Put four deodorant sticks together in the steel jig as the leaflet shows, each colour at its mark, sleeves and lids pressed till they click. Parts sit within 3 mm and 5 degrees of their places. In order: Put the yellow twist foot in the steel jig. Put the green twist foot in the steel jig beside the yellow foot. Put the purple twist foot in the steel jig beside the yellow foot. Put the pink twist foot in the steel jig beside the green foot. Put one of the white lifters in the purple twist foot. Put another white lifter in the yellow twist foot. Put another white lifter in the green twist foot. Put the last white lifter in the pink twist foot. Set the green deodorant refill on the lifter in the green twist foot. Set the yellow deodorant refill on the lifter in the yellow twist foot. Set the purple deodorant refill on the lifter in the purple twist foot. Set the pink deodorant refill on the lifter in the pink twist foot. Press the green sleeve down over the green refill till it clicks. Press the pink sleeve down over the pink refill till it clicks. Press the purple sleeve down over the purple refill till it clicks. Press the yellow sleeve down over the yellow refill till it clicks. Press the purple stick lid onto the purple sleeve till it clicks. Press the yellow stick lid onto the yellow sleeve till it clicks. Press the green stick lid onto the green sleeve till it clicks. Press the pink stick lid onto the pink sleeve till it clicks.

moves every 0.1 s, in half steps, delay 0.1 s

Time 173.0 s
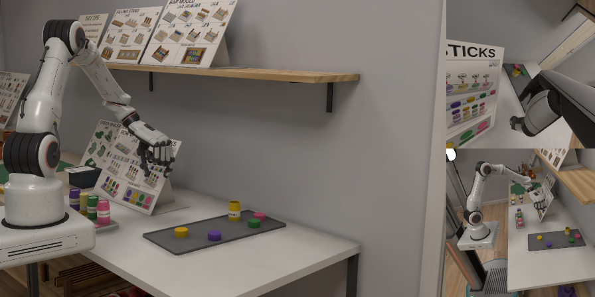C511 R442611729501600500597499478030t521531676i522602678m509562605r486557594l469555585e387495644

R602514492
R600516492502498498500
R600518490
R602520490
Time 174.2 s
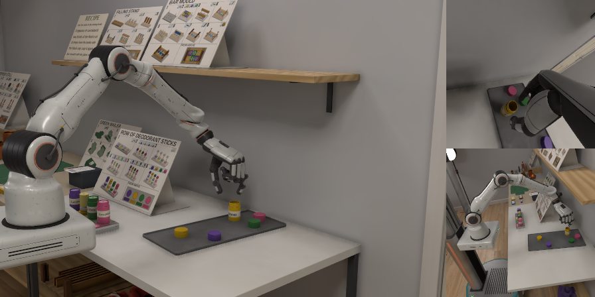C511 R509626723502600500598498480030t521531676i522602678m509562605r486557594l469555585e418514652

R512520499
R500512500
hold
hold
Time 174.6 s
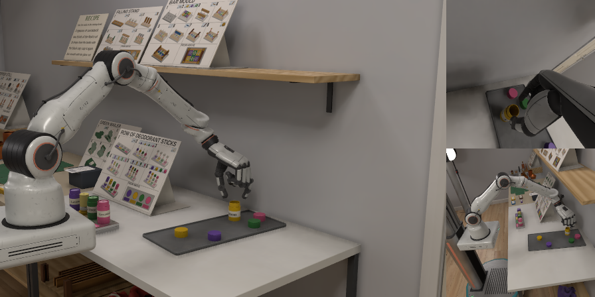C511 R510629724503600500598497480030t521531676i522602678m509562605r486557594l469555585e420516653

R500496498500498500500
hold
R500508498
R498526498
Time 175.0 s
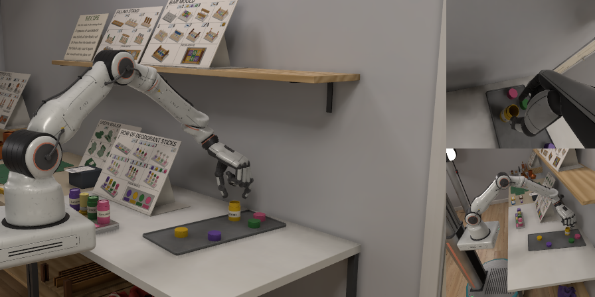C511 R510628724503600500598497481030t521531676i522602678m509562605r486557594l469555585e420516653

R498538498
R498542498
R500534498
R500522498
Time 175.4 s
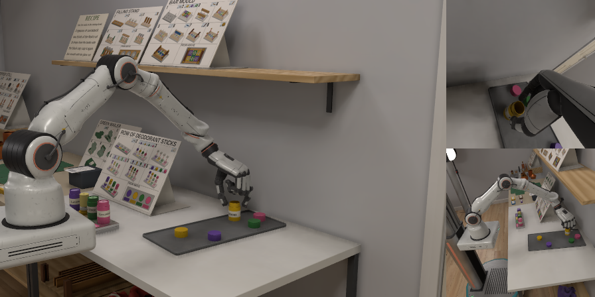C511 R510637724503600500598497481030t521531676i522602678m509562605r486557594l469555585e421519655

R500510498
hold
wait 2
Rt500504500i500496500
hold
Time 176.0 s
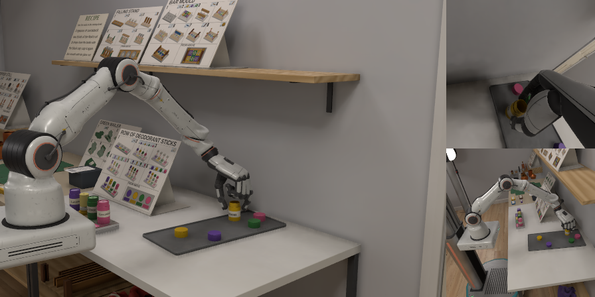C511 R510639724503600500598497481030t521531676i522602678m509562605r486557594l469555585e422521656

Ri500496500
Rt500503500i500495500
hold
Rt500503500i500495500
Ri500496499r500500499l501500499
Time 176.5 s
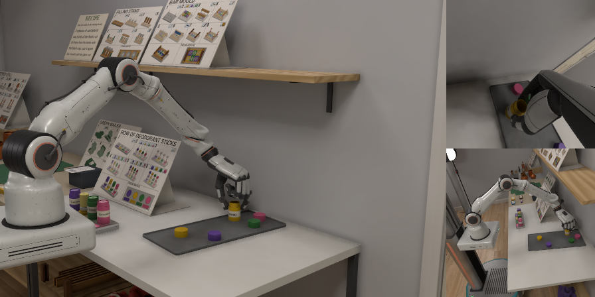C511 R510639724503600500598497481023t522536676i522597678m509562605r486557594l469555585e422521656

Rt501513497i502487496m500500496r500500496l501501497
Rt502522494i503479493l501501496
Rt502524493i503478493m500500495r500500496l501501496
R489492491t502524494i503478494m500500495r500500496l501501496
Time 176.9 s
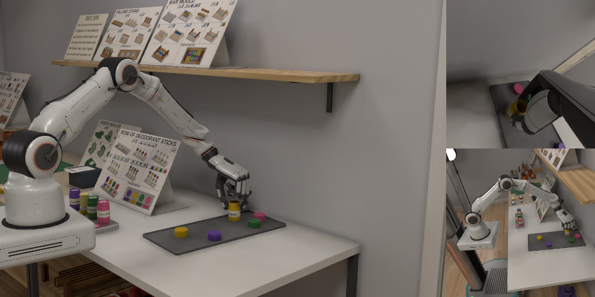C511 R510639724503600500598497481020t522537676i522594677m509562602r486557591l470556582e422521656

R473480481r500500496
R450470469m500500496r500501496l500501497
R427470456500498500500m500500496r500501496l500501497
R411474449500498500500
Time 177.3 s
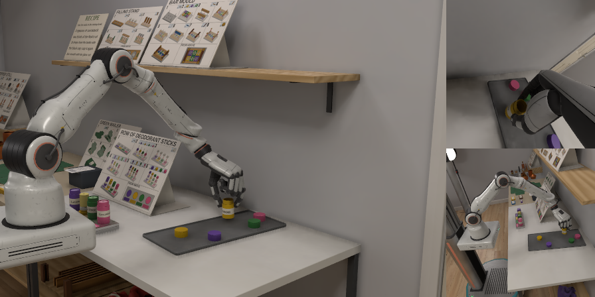C511 R502635719504600501598497481020t522538676i523595678m509562596r486557586l470557577e418514653

R407476447i502477493m500500496r499501496l500501497
R405478451m500500496r499501496l500501497
R404480463498498502500
R396480474m500501497r500502498l500501498
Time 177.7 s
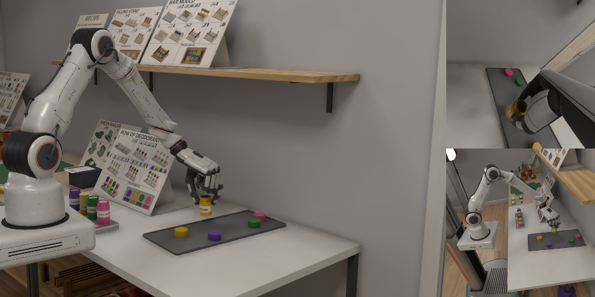C511 R482630709505600502598496482020t522538676i522595677m509562591r486558581l469559574e407500644

R395478482
R395476490
R396476498498498504500m500501500r499502499
R394478504
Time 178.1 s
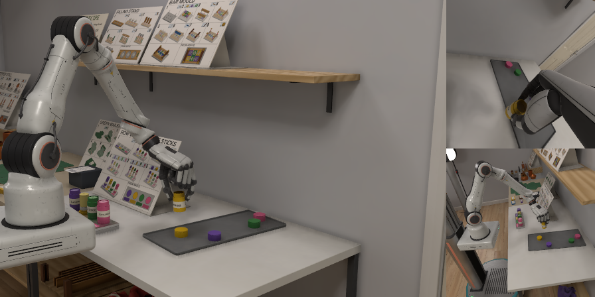C511 R459626706505600502598496483020t522538676i522595677m509563589r486560580l469560572e395493638

R394478508
R396478512498498502500
R395476514
R395476518
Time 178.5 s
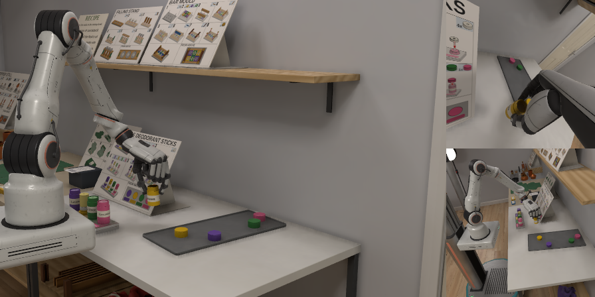C511 R436621709505600501599495485021t522538676i522595677m509564589r485561579l469560572e385489634

R397478520498498504500
R397478522
R397478522
R397478522500498504500
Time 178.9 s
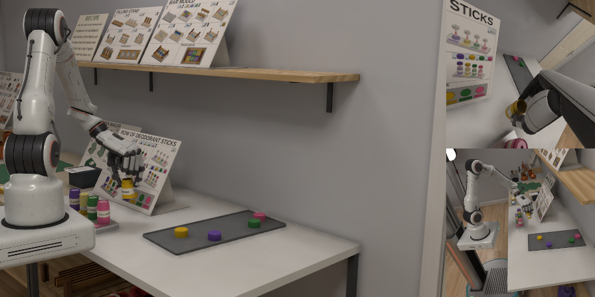C511 R413616713505600501599495485021t522538676i522595677m509564589r485561579l469560572e377488633

R397480522
R397484522
R397488522498498504500
R405496521
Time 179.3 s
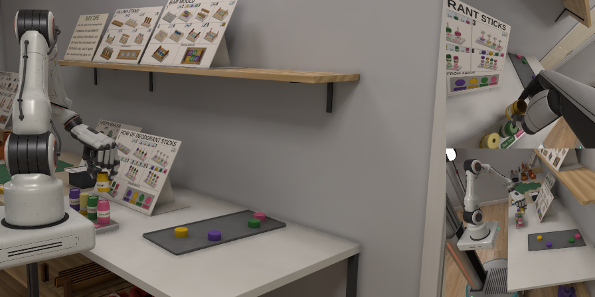C511 R391612718504600501599496486021t522538676i522595677m509564589r485561579l469560572e370489634

R421506518
R443514511
R470518506
R488514503
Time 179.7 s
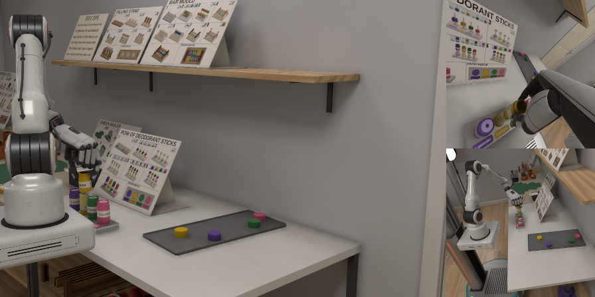C511 R376614721504600500599496487021t522538676i522595677m509564589r485561579l469560572e364492639

hold
R500500500
hold
hold
hold
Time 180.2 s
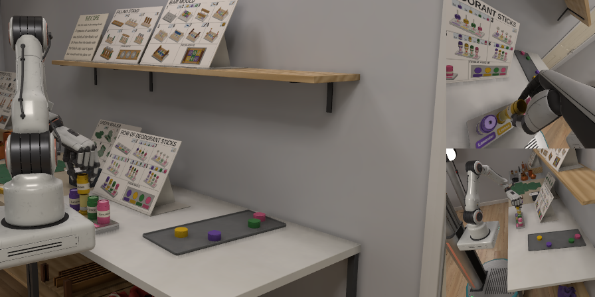C511 R375616722503600500599497487021t522538676i522595677m509564589r485561579l469560572e363493640

R502504500t503531490i505469490
R502512504t503533489i505468489
R502522502t503535489i505466489
R500530500
R500542498
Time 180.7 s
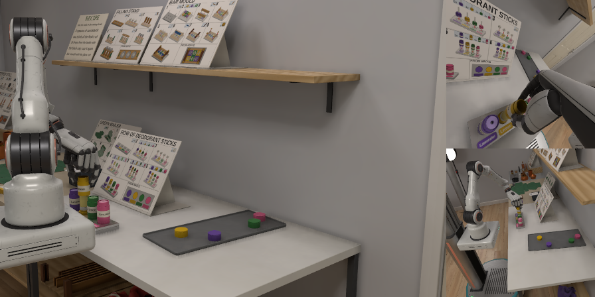C511 R375618723503600500599497487020t521538676i522595678m509564589r485561579l469560572e363494642

R502552498
R502550498502498502500
R500538498
R500526498
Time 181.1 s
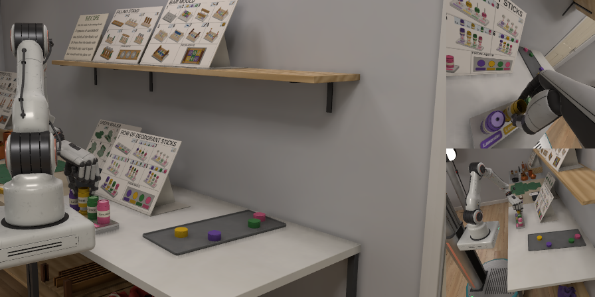C511 R375629723502600500599498488020t521538676i522594678m509564589r485561579l469560572e362498647

R500520498
R502518498
R502520498
R502520498
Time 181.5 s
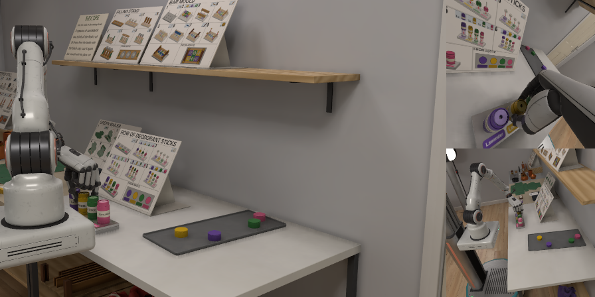C511 R375633723502600501599498488020t521538676i522594678m509564589r485561579l469560572e361499649

R502518496
hold
hold
R504508498t503526493i504474492
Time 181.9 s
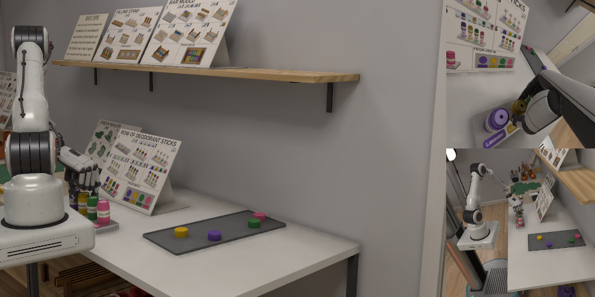C511 R375633723502600502599498488020t520538676i522595678m509564589r485561579l469560572e361499649

R504500500t501509498i501491498
R504500500t500499500i500501500
R502500500502500500500t500499500i500501500
R502500498t500499500i500502500
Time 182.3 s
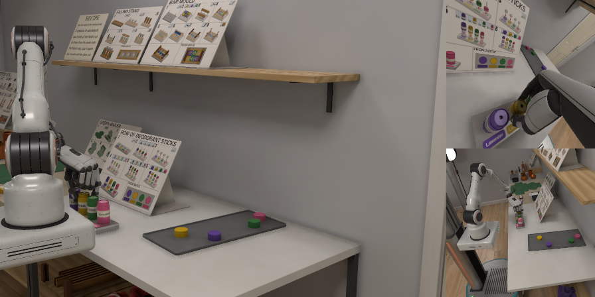C511 R375633723502600501599498488022t520537676i521595678m509564589r485561579l469560572e361499649

Rt500499500i500502500
R502496498t501495500i500505500m500499502r500499502l500499502
R502490498t501494500i500506500m500499508l500500504
R502470498t502495500m500497511r500497508l500498505
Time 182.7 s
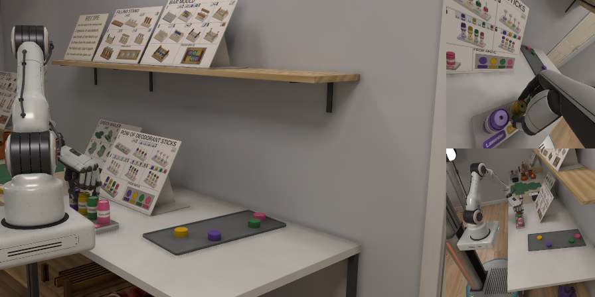C511 R375633723502600502599498488026t520534676i521599678m509564590r485561580l469560573e361499649

R502448498t501498500i500502500m500498511r500498505l501497508
R516428493500498500500m499500508r501496506l501498505
R535426484r501497505l501500504
R562456470m500501503l501500502
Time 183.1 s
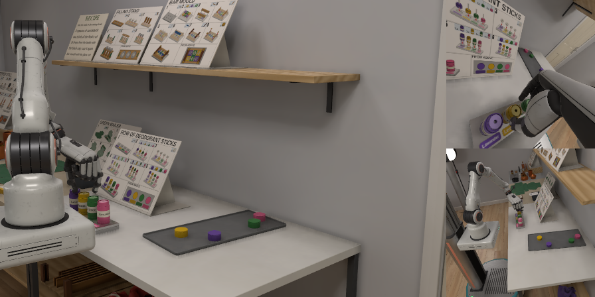C511 R377623723502600502599498488032t521529676i521603678m509561602r486558587l469556580e363494643

R586492463500498498500r500500503l501500502
R598514458m500500501
R600516456500498500500r499501502l500499502
R600516456500498498500
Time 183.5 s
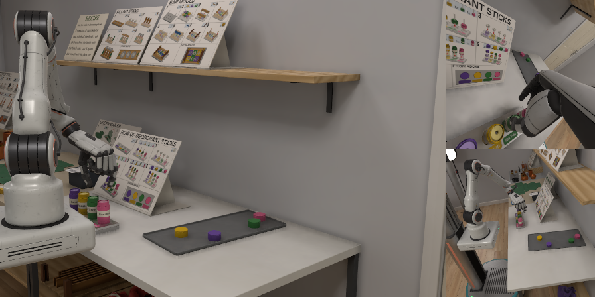C511 R393618716502600502599498490032t521529676i522603678m509562605r486556591l470557583e371489634

R596516459500498498500r500501502
R598518456500498498500
R600518456500496496500r500501501
R598516456l501500500
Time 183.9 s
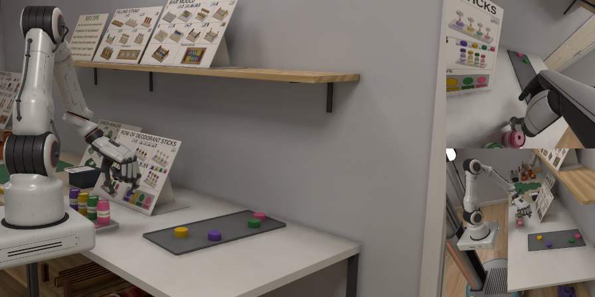C511 R415622706501600502600499492032t521529676i522603678m509562605r486557593l469556584e378486629

R596516459500498496500
R598516456500498496500
R596516457500498496500
R598516456500498498500
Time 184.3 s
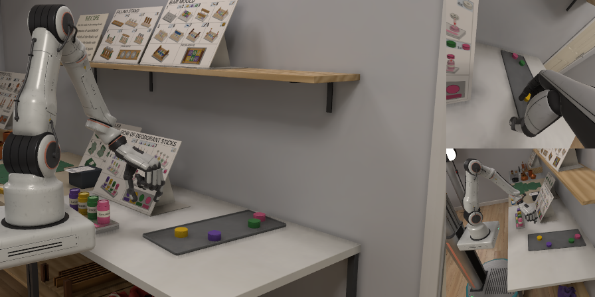C511 R437626697502600501600498495032t521529676i522603678m509562605r486557594l470556584e384486626

R598516458502498498500
R598516458502498496500
R596516457500498496500
R598518456500498496500
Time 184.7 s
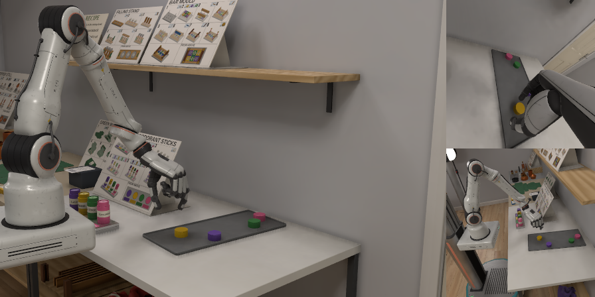C511 R458630688501600502600499497032t521529676i522603678m509562605r486557594l470556584e392487625

R598516458500498496500
R596516459500498496500
R594516461
R582518463502498496500
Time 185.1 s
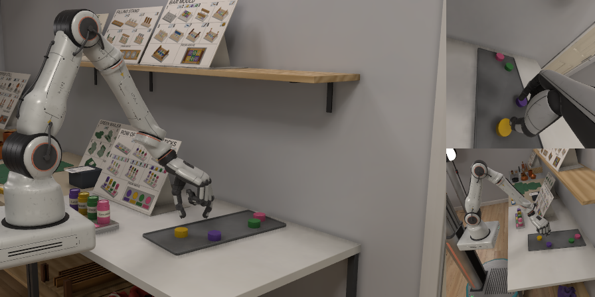C511 R479634679502600501600498499032t521529676i522603678m509562605r486557594l470556584e402489626

R565516472
R537516484500500496500
R514516493
R502510498
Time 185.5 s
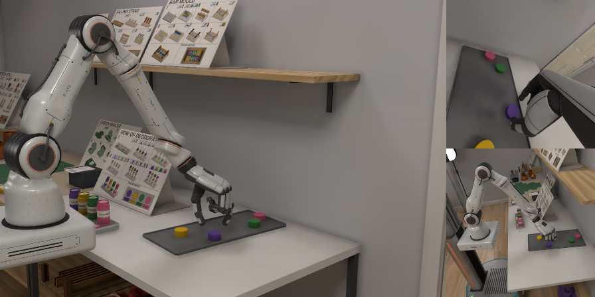C511 R493638673502600501600498501032t521529676i522603678m509562605r486557594l470556584e411493626

hold
hold
hold
hold
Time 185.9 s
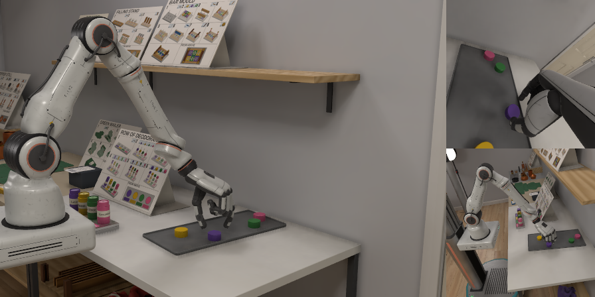C511 R494639673503600501600497500032t521529676i522603678m509562605r486557594l470556584e412494627

R498518498
R496536498
R496536498
R498522498
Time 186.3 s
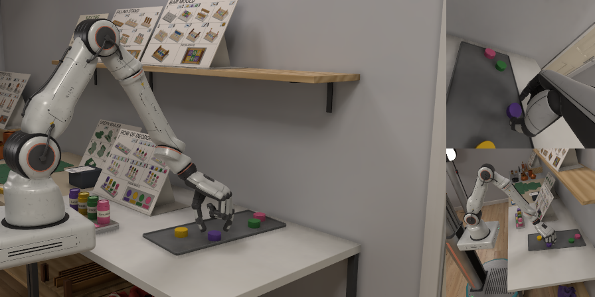C511 R494643673503600501600497500032t521529676i522603678m509562605r486557594l470556584e414495629

R498510498
hold
hold
Rt500502500i500497500
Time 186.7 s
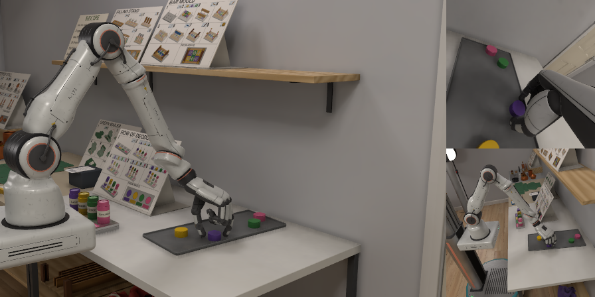C511 R493647673504600501600496500032t521529676i522603678m509562605r486557594l470556584e416497630

R500498498t500504500i500495500
Rt500504500i500495500
Rt500504500i500495500
Rt500503500i500495500
Rt500503500i499495500
Rt500499500i499499499
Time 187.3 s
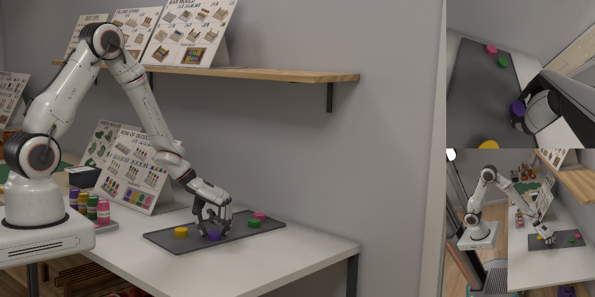C511 R494647673504600501600496500024t521534676i522598678m509562605r486557594l470556584e416497630

Rt500506499i500493498m500500499r500500499l500500499
Rt501514497i502486496m500500496r500500496l500500496
Rt502520495i503481495l501500496
R496496498m500500495r500500496l501501496
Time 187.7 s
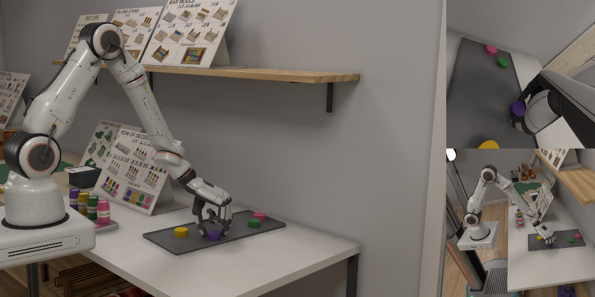C511 R494647673504600501600496500022t521535676i522595678m509562604r486557593l470556583e416497630

R484478505t501519496m500500495r500500496l501501496
R467460514i502481495r500500496
R439454527m500500496r500501496l500501497
R418460537500502500500m500500496r500501496l500501497
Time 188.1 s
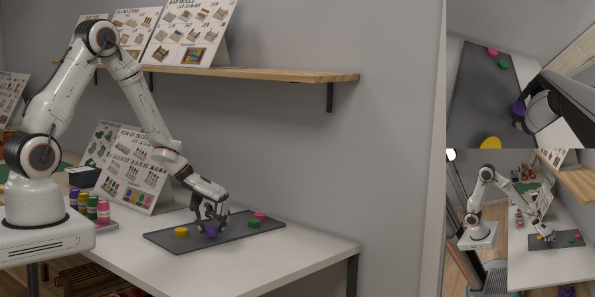C511 R490642674504600501600496500021t522536676i522595678m509562597r486557587l470557578e412494629

R406468543
R402474544m500500496r500501496l500501497
R400478544m500501496l500501497
R400480544
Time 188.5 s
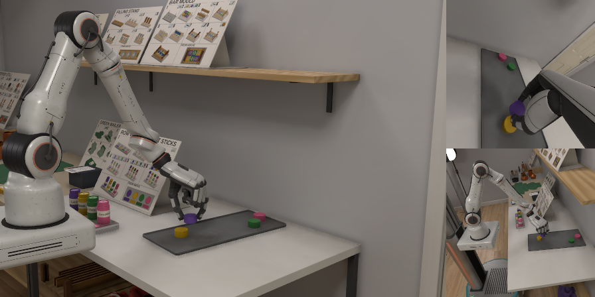C511 R471635684505600502600495499021t522536676i522595677m509562593r486558583l470558575e399489628

R400480546m500502498r499502498l500501499
R402482546
R402482546
R402482546m500500499r500502499
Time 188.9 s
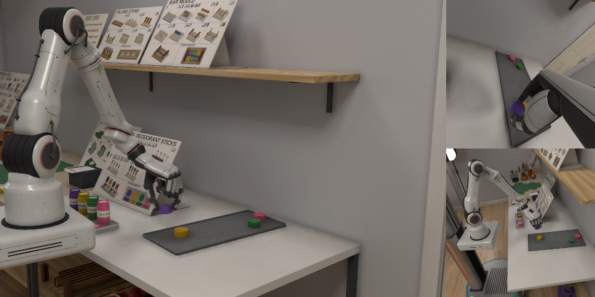C511 R449631694505600501600495499022t522536676i521595677m509564590r486560580l469559572e389487629

R400480546
R400482546
R402482546
R402482546
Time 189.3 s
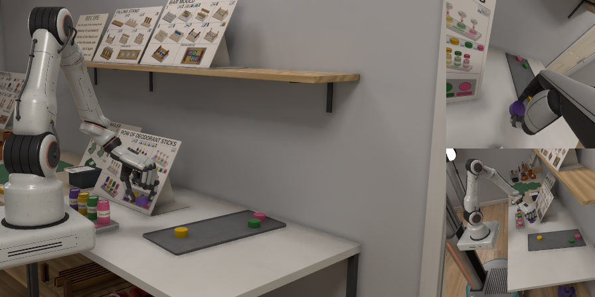C511 R427626704505600502600495499022t522536676i521595677m509564589r486561579l469560572e381487631

R402480546
R402480546
R402480546
R402482546
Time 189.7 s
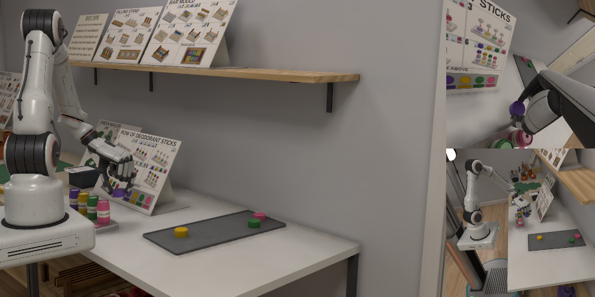C511 R406622715505600501600495499022t522536676i521595677m509564589r486561579l469560572e374489634

R402482546
R400484546
R400488546
R404494545
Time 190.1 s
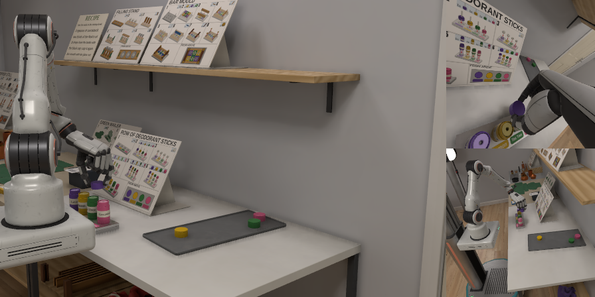C511 R384619725504600501600496499022t522536676i521595677m509564589r486561579l469560572e366492640

R418504539
R434512532
R461518518
R482518509
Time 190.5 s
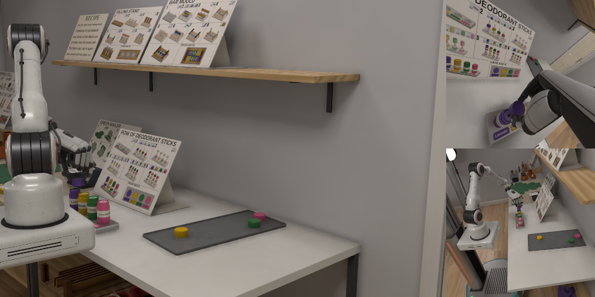C511 R366619734504600501600496499022t522536676i521595677m509564589r486561579l469560572e358499647

R496510502
hold
Rt500519495
hold
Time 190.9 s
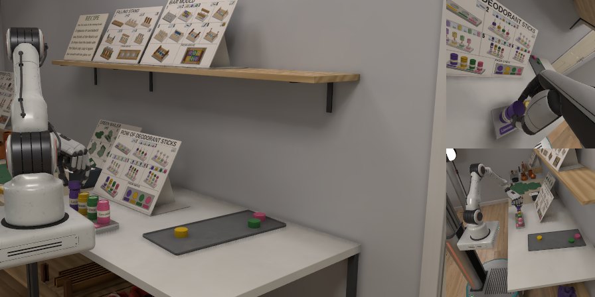C511 R363622735503600501600497500022t522536676i521595677m509564589r486561579l469560572e357500649

hold
R502506496t501527492i504474492m500500501
R502514496500500502500t502529491i504472491
R502520496t503530491i505470491
